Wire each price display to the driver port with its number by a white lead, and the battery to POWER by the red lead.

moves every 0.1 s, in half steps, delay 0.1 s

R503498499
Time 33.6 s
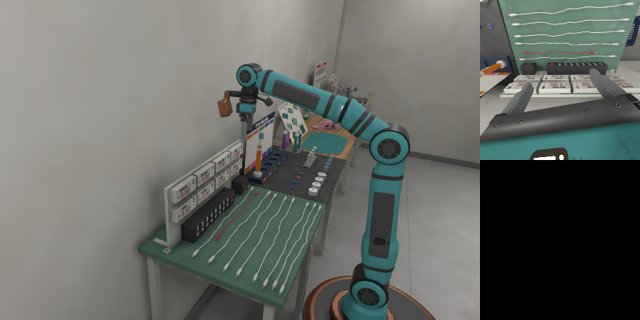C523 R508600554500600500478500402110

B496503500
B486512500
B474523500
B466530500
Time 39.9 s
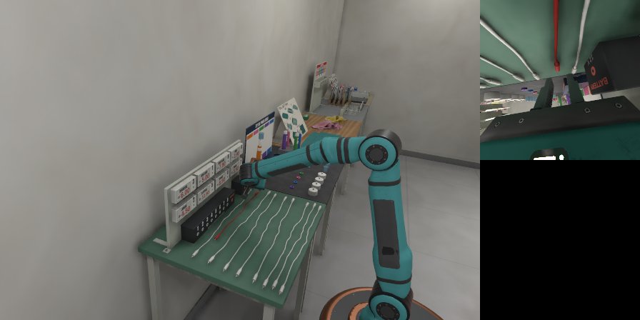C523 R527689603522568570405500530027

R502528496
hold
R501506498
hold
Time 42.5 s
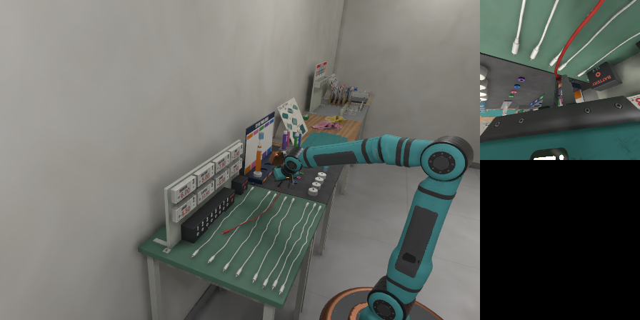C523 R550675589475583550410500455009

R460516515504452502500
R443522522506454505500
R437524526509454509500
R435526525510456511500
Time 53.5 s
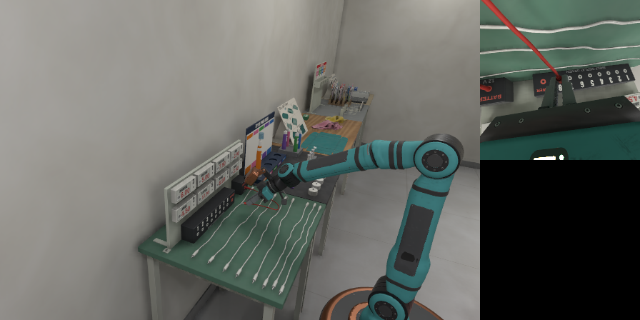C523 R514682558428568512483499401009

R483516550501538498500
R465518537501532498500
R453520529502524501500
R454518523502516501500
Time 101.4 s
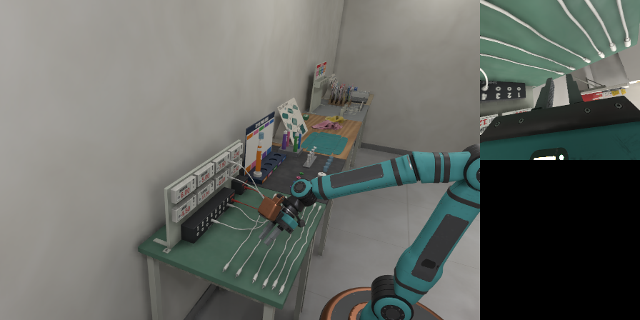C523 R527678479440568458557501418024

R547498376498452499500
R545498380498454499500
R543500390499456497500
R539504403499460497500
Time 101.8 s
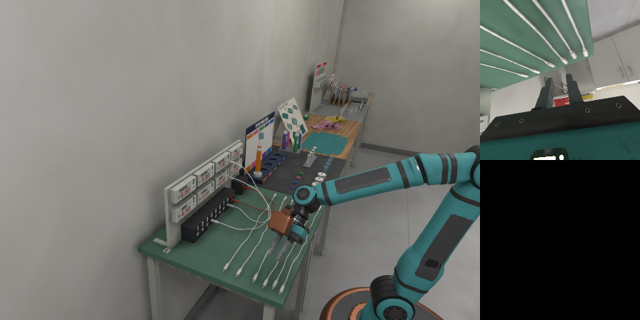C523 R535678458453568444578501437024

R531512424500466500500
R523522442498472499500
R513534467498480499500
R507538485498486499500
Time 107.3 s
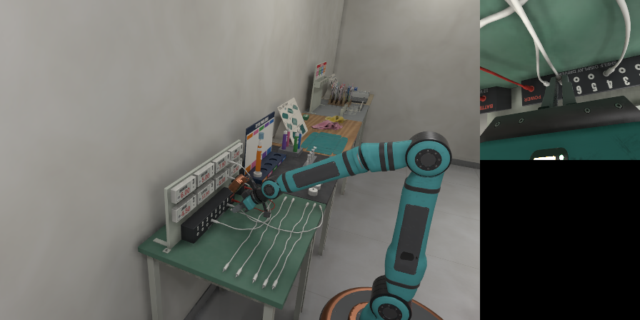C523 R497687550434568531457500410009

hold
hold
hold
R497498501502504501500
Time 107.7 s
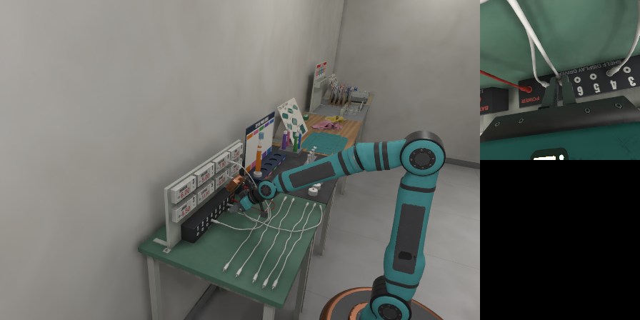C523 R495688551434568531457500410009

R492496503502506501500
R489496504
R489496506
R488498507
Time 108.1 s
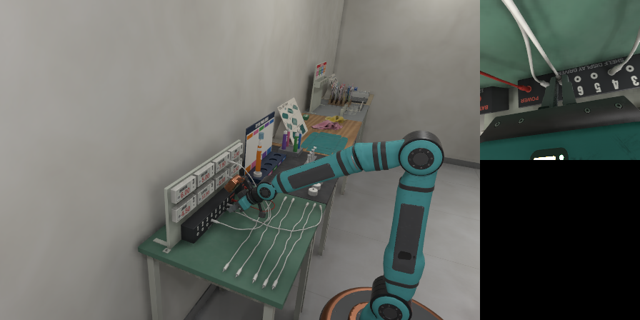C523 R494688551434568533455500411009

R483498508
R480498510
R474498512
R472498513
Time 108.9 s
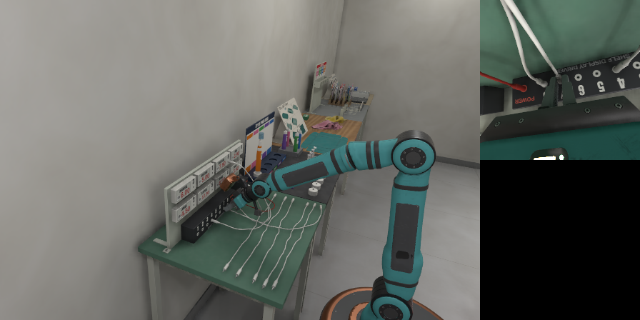C523 R490688553436570532455500411010

R500496500
R503496499
R503496499
hold
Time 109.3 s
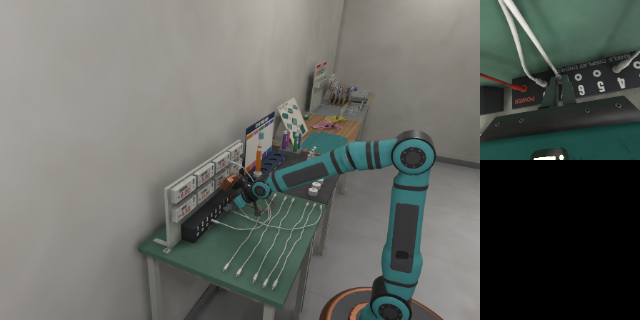C523 R490688553435568533455500411009

hold
R500496500502500501515
hold
hold
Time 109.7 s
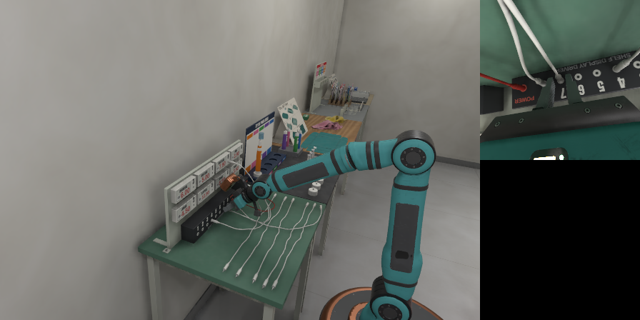C523 R489688553435568533455501411024

R503498499499500502500
R513492495499504502500
R530482488499508502500
R553468476502514501500
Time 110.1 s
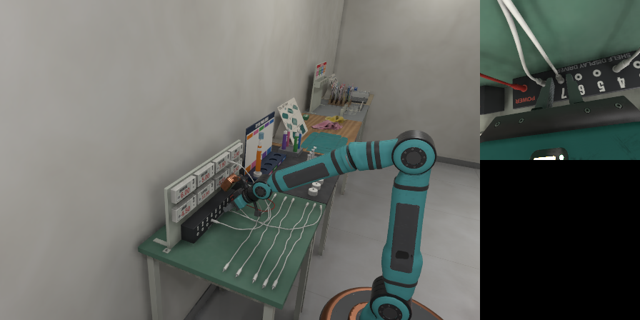C523 R491687553435568534453500412024

R573456466502518501500
R590446458502524501500
R601440454501528503500
R608436453501530503500
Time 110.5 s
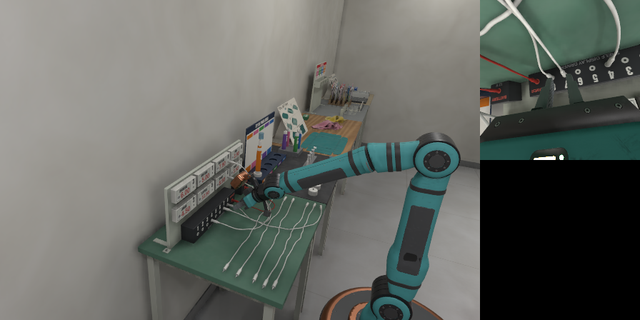C523 R505679546439567543443500418024

R611436452501532503500
R619444458502532501500
R623452467502534501500
R631466479502536501500
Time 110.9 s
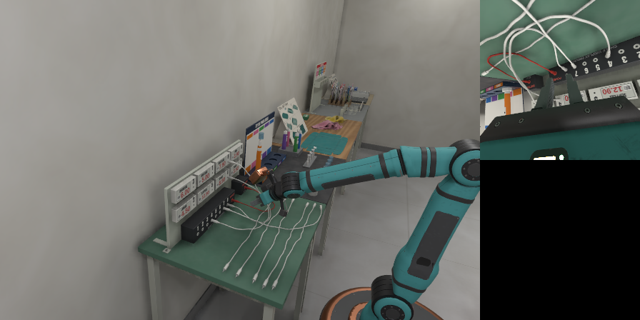C523 R525669539448566554428500430024

R636480493502536501500
R639494505502538501500
R639504514502538501500
R639510519502538501500
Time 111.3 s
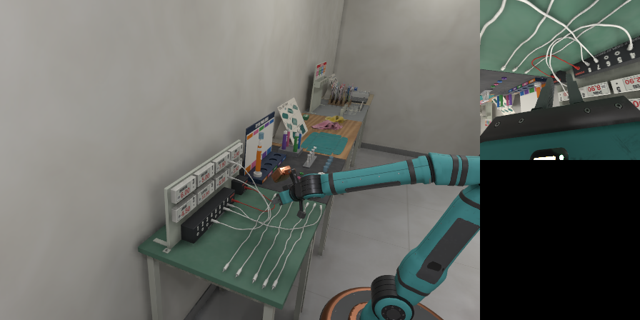C523 R545667538458564564416500445024

R640512521503538499500
R641514524503538499500
R640516530503538499500
R634518545503540499500
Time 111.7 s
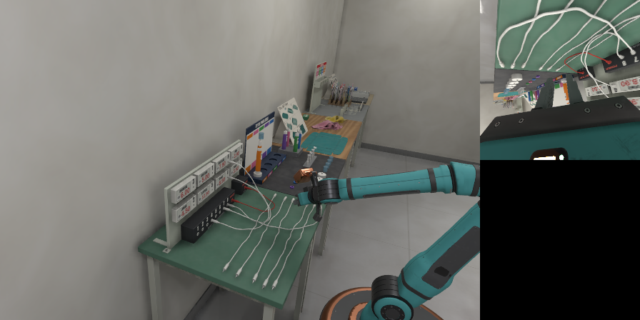C523 R569669542473563573406500465024

R624520560503540499500
R609522579503542499500
R592522596503540499500
R574524605503538499500
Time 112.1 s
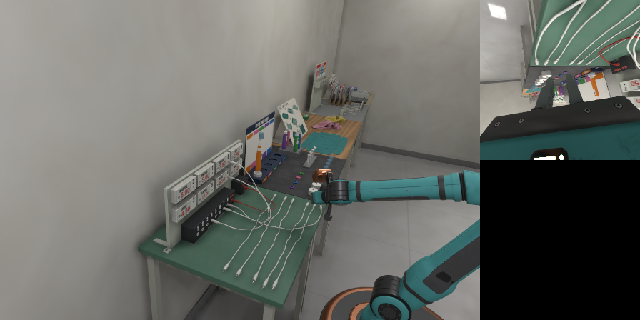C523 R592673555492562578400500491024

R561524606503536499500
R549528594503532499500
R537534577503528499500
R526540552503522499500
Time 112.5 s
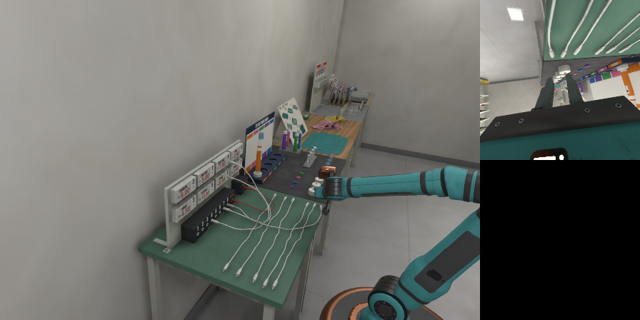C523 R600677569506561579400500508024

R515546529
R506538511501508498500
R501524503
hold
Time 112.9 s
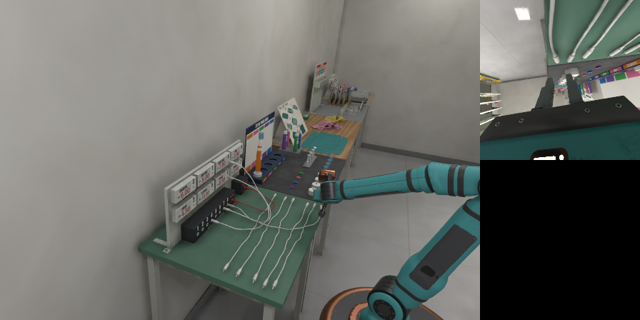C523 R603684575513560579401500517024

R503502499
R503498499
hold
R503506499
R503520499
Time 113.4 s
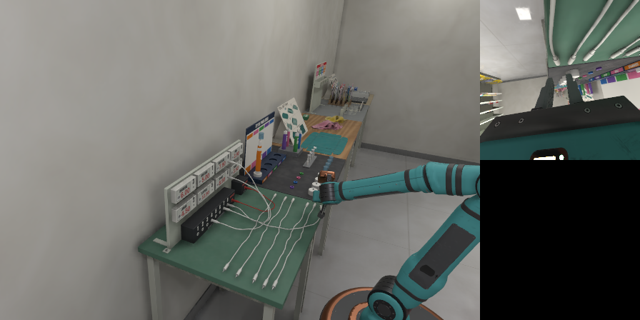C523 R603685575514560579401500517024

R503534499
R503538499
R503536499
R503530499
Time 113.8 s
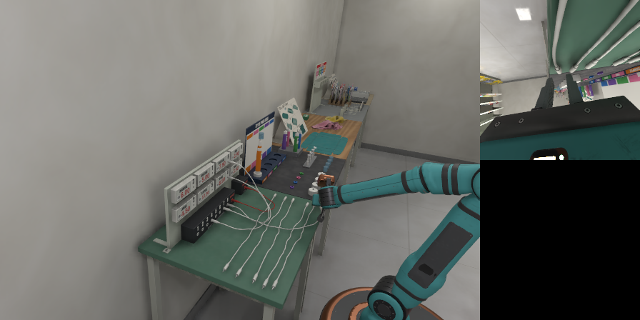C523 R603691575514560579401500517024

R501522498
hold
hold
hold
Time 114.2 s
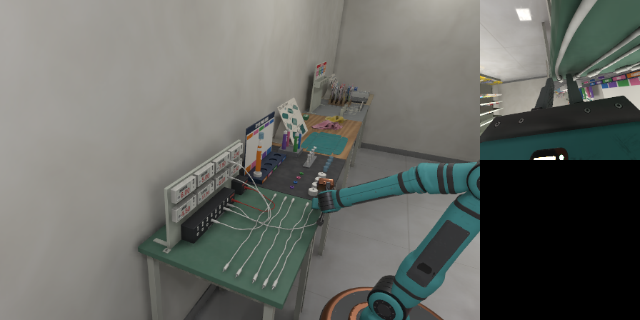C523 R603694574514560579401500517024

R503498499499500502476
hold
hold
hold
R503496499
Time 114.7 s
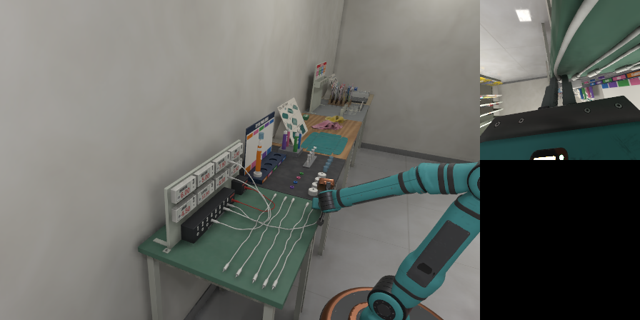C523 R603694574513560579401500517009

R505478498497496501500
R511458496493490501500
R504434497488482501500
R488422503486474502500
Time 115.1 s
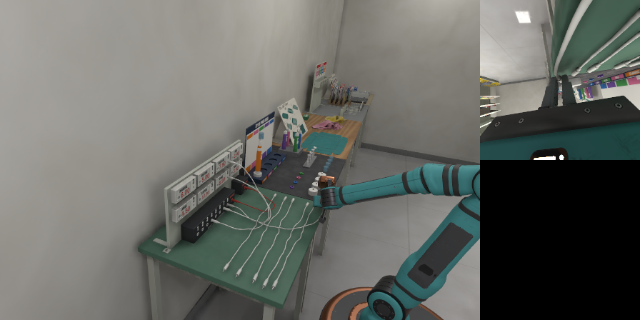C523 R604689574509563577401500512009

R460422515484466501500
R433430526485462500500
R411442536485458500500
R396450542487456499500
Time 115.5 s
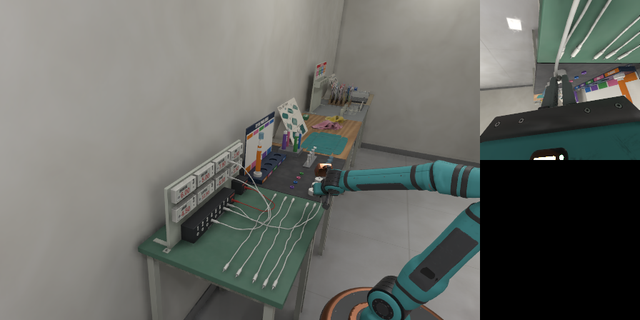C523 R594677578494570571400500491009

R391454544487456499500
R387458544490454498500
R384458545492454498500
R381458546496454500500
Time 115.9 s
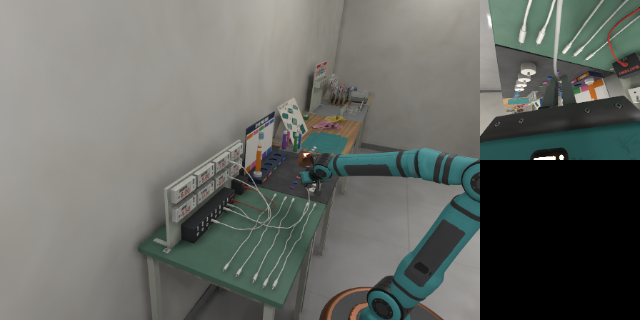C523 R575669585477575562406501465009

R381456546497454501500
R382456544501454503500
R384456545505454504500
R385458543506454505500
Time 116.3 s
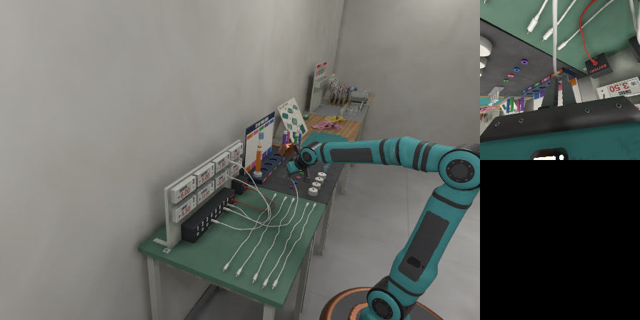C523 R557663593464576554417500444009

R385460543508454506500
R386464542507454508500
R393472541508458511500
R401484538509460513500
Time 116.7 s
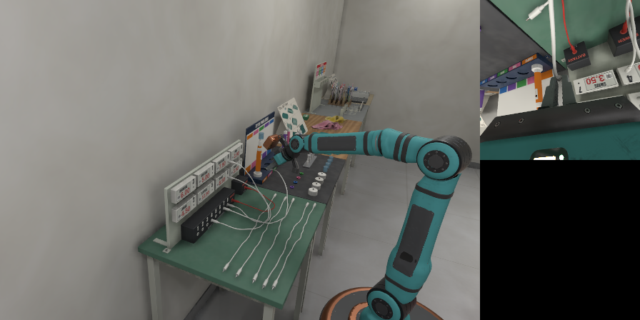C523 R535656601446572544438501422009

R414500533510466516500
R426516527509470518500
R437524526508476517500
R445526523507482514500
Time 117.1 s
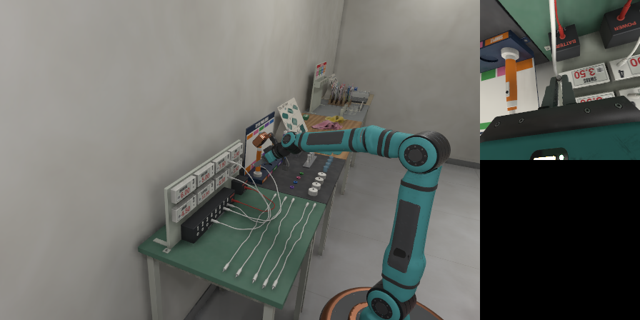C523 R521657607432564536453500412009

R453524520505490509500
R465518514
R479510508501498503500
hold
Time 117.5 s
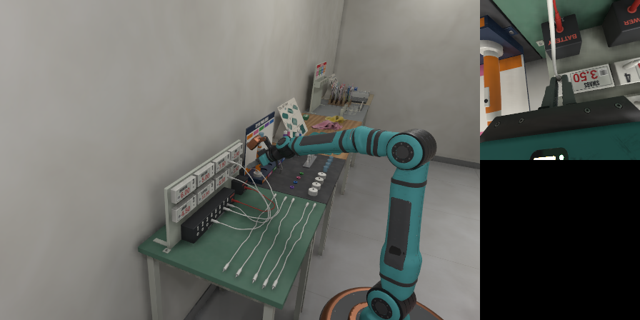C523 R514661610428560534457500410009

hold
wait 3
R500496496
hold
hold
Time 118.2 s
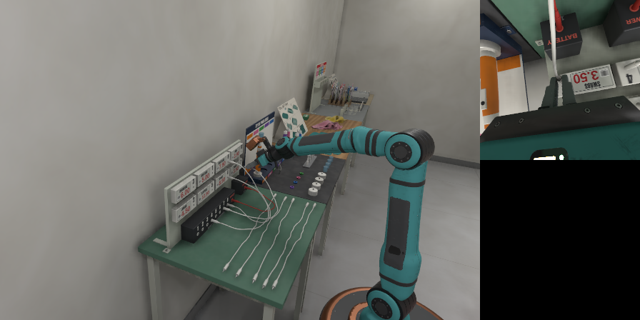C523 R513661611428560534457500410009

hold
hold
R498496499
R496498500
R492498503
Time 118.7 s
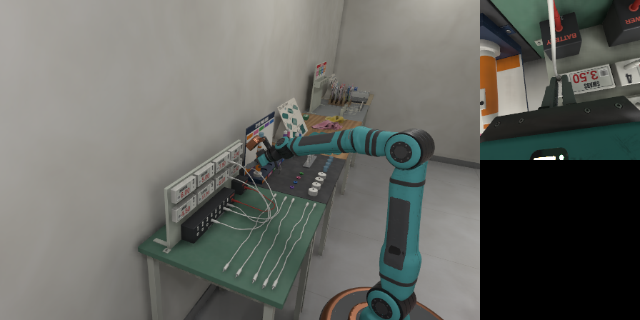C523 R513661611428560534457500410009

R492498503
R489496506
R484496506
R479498508
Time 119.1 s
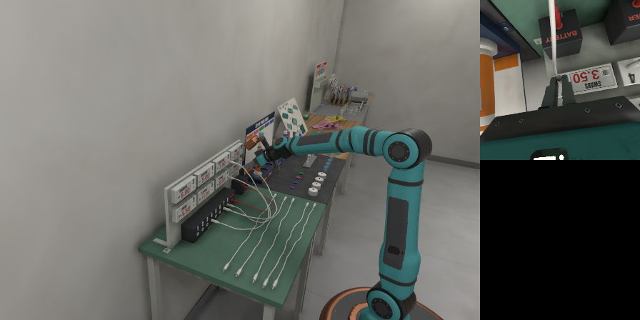C523 R511662612428560534457500410009

R475498511
R470498512
R472498513
R473498511
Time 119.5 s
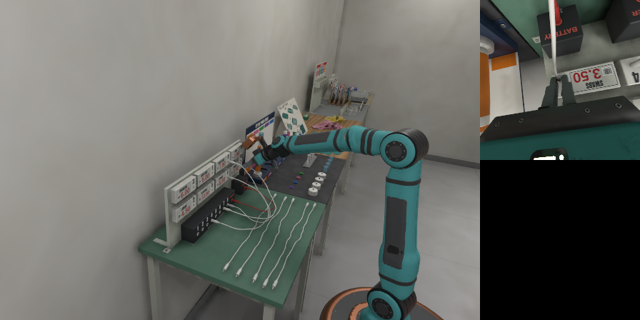C523 R509661613429562533458500409010

hold
R492498503
R504496495
R506496496
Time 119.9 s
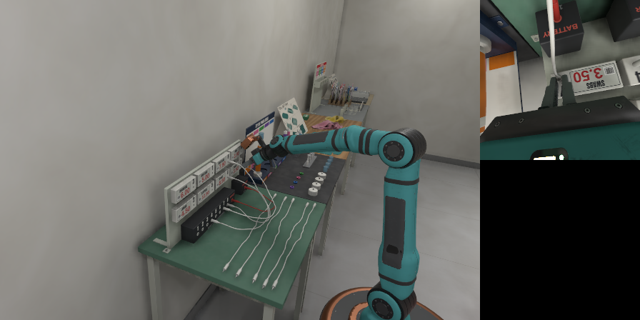C523 R508662613428561534457500410009

hold
R504496495
hold
hold
R504496495502500501515
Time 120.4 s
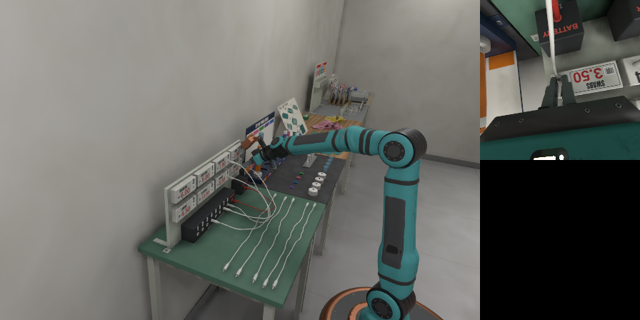C523 R508662613428560534457500410009

hold
hold
hold
R506494496498502499500
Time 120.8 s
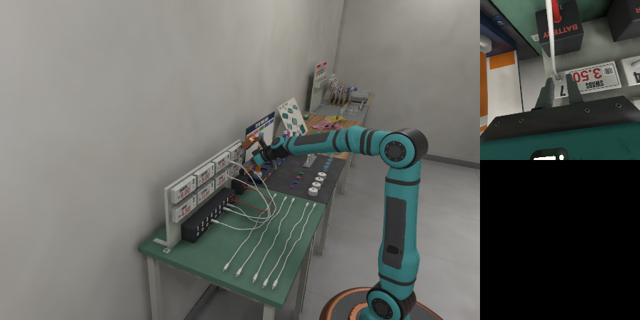C523 R508662613428560535457501410024

R517490492496508494500
R531482486494516489500
R543478478490524484500
R554474474489530482500
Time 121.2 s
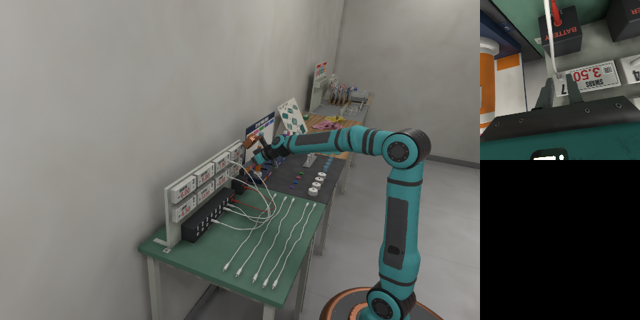C523 R512660611434565538450500413024

R562470471486534478500
R566468471484536477500
R568466472483538479500
R573466472484540482500
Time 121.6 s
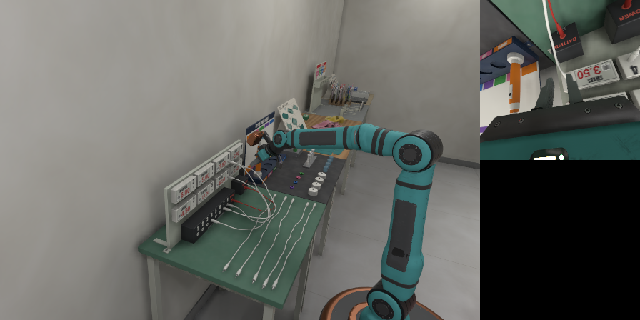C523 R521656607449574543436500423024

R574464468485542484500
R579462464486544487500
R581460463489544490500
R584460462494546495500
